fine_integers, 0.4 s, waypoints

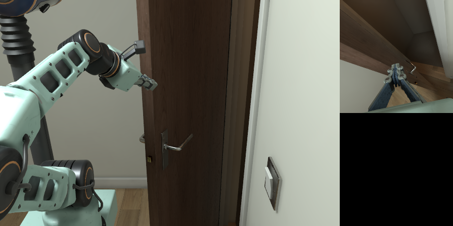R 206 263 1287, 43 74 -52, 60 -66 -44, 0. Camera 291 -582 1584, -3 91 -42, 100 3 -2
20592,26307,128657,-21923,-5583,-8853,0

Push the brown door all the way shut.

14893,28553,125321,-22145,-9292,-7853,19
